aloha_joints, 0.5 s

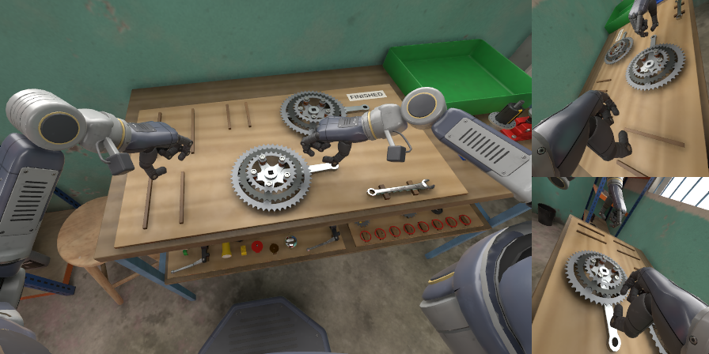R joints 74 75 -92 100 115 -54 -49, 451 -190 67, 4 26 -97, 45 86 25, 10, tips 17 29 107, 18 65 108, 6 44 74, -10 40 66, -21 39 59. L joints 52 56 -61 110 67 -88 -8, 451 143 101, 0 0 -100, -64 77 0, 19, tips 17 -23 106, 17 -71 108, 6 -44 74, -10 -40 66, -21 -39 60. Torso joints 506. Base. Camera 103 -12 535, 55 -8 -83, -15 -99 0
[0.902, 0.969, -1.064, 1.928, 1.176, -1.541, -0.142, 0.20, 0.017, -0.023, 0.106, 0.017, -0.071, 0.108, 0.006, -0.044, 0.074, -0.010, -0.040, 0.066, -0.021, -0.039, 0.060, 1.291, 1.317, -1.611, 1.739, 2.004, -0.944, -0.850, 0.11, 0.017, 0.029, 0.107, 0.018, 0.065, 0.108, 0.006, 0.044, 0.074, -0.010, 0.040, 0.066, -0.021, 0.039, 0.059, 0.506, 0.000, 0.000, 0.000]

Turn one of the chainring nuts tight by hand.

[0.903, 0.967, -1.065, 1.929, 1.174, -1.540, -0.143, 0.20, 0.017, -0.023, 0.106, 0.017, -0.071, 0.108, 0.006, -0.044, 0.074, -0.010, -0.040, 0.065, -0.022, -0.040, 0.059, 1.300, 1.243, -1.571, 1.620, 2.120, -1.062, -1.062, 0.11, 0.017, 0.029, 0.106, 0.018, 0.065, 0.108, 0.007, 0.043, 0.074, -0.010, 0.040, 0.066, -0.021, 0.039, 0.059, 0.507, 0.000, 0.000, 0.000]
